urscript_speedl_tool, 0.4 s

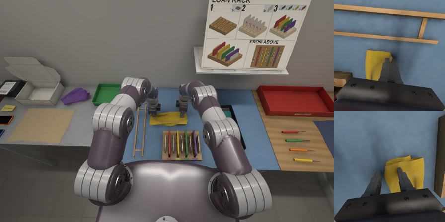R 104 855 531, -1 100 -8, -8 -8 -99, 45. L -85 853 514, 0 100 -4, 8 4 100, 3. Base. Head 5 57. Camera 1678, 0 84 54, 100 0 0

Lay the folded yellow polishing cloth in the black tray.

speedl(in_tool([0.000, -0.001, 0.016, 0.00, 0.00, 0.00]), a=5) # right
rq_move(134) # right
speedl(in_tool([0.000, 0.000, 0.000, 0.00, 0.00, 0.00]), a=5) # left
rq_move(255) # left
set_base([0.000, 0.000, 0.000])
set_head([0.00, 0.00])
